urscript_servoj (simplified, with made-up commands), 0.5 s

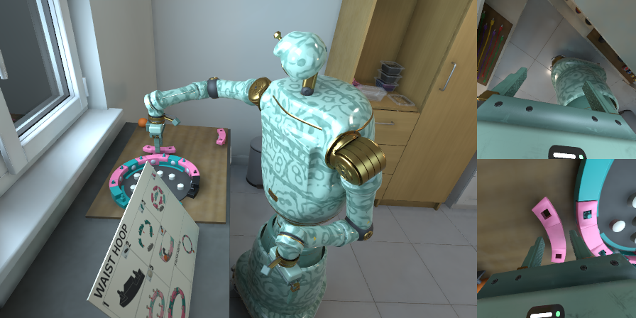R joints 46 73 -39 99 111 -109 -102, 454 -469 839, 0 0 -100, 41 91 0, 50. L joints -17 0 -1 136 51 -137 52, 254 237 692, 0 0 -100, 0 -100 0, 110. Torso joints 252. Base. Camera 697 665 1533, -42 -73 -54, -89 45 8
right: servoj([0.8107, 1.2828, -0.6742, 1.7256, 1.9419, -1.8955, -1.7835])
right: rq_move(139)
left: servoj([-0.2880, -0.0074, -0.0140, 2.3651, 0.8950, -2.3978, 0.9132])
left: rq_move(0)
set_torso([0.252])
set_base([0.000, 0.000, 0.0000])

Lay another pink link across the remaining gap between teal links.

right: servoj([0.7881, 1.2724, -0.6757, 1.7171, 1.9092, -1.8620, -1.8025])
